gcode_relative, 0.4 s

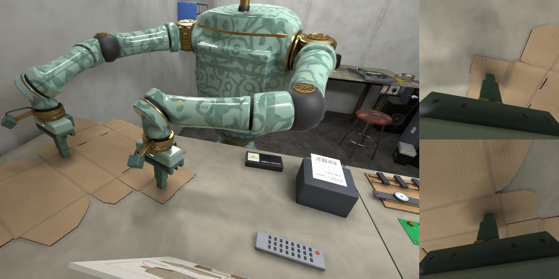R 633 -274 18, 0 -2 -100, 4 -100 2, 0. L 544 46 18, 0 -1 -100, 3 -100 1, 0. Base. Camera 818 359 414, -72 -46 -53, -57 82 6

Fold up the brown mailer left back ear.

T1 G91 G1 X-2.0 Y18.7 Z-4.5
T2 G91 G1 X-2.0 Y18.6 Z-4.2
